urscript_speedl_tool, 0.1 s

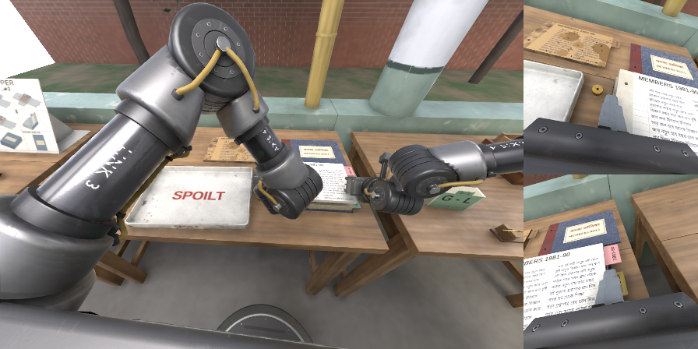R 308 438 400, 6 60 80, 100 -2 -6, 0. L 32 434 414, 2 59 81, 100 2 -3, 0. Base. Head 6 46. Camera 501, 0 72 70, 100 0 0

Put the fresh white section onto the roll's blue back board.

speedl(in_tool([-0.002, -0.007, 0.005, 0.00, 0.00, 0.00]), a=5) # right
rq_move(255) # right
speedl(in_tool([0.002, -0.007, 0.004, 0.00, 0.00, 0.00]), a=5) # left
rq_move(254) # left
set_base([0.000, 0.000, 0.00])
set_head([0.00, 0.00])
